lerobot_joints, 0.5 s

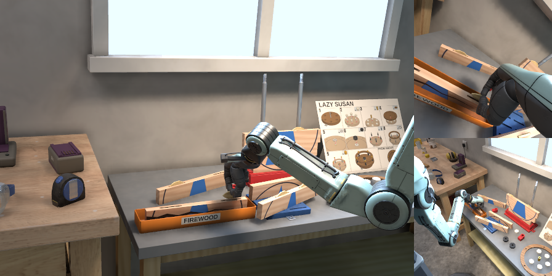R joints -23 7 106 -29 -84 43, 593 122 70, 6 -2 -100, 91 -42 7, 0, tips 22 45 128, 25 63 131, 8 53 78, -13 50 70. Torso joints 598. Base. Camera -282 992 638, 72 -62 -31, -64 -77 6
{"j1.pos": -23.0, "j2.pos": 6.6, "j3.pos": 106.4, "j4.pos": -28.9, "j5.pos": -83.7, "j6.pos": 43.4, "grip.pos": 0, "thumb_x.pos": 22.3, "thumb_y.pos": 44.8, "thumb_z.pos": 128.1, "index_x.pos": 25.3, "index_y.pos": 63.0, "index_z.pos": 130.8, "middle_x.pos": 8.3, "middle_y.pos": 52.9, "middle_z.pos": 77.7, "ring_x.pos": -13.5, "ring_y.pos": 49.9, "ring_z.pos": 69.5, "t1.pos": 598.1, "forward.pos": 0.0, "left.pos": 0.0, "turn_left.pos": 0.0}

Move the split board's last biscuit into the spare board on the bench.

{"j1.pos": -11.4, "j2.pos": 13.4, "j3.pos": 98.9, "j4.pos": -18.8, "j5.pos": -74.5, "j6.pos": 27.4, "grip.pos": 0, "thumb_x.pos": 22.9, "thumb_y.pos": 49.2, "thumb_z.pos": 126.0, "index_x.pos": 26.1, "index_y.pos": 58.1, "index_z.pos": 128.3, "middle_x.pos": 8.3, "middle_y.pos": 53.4, "middle_z.pos": 76.5, "ring_x.pos": -13.5, "ring_y.pos": 51.3, "ring_z.pos": 67.6, "t1.pos": 598.1, "forward.pos": 0.1, "left.pos": 0.0, "turn_left.pos": 0.0}
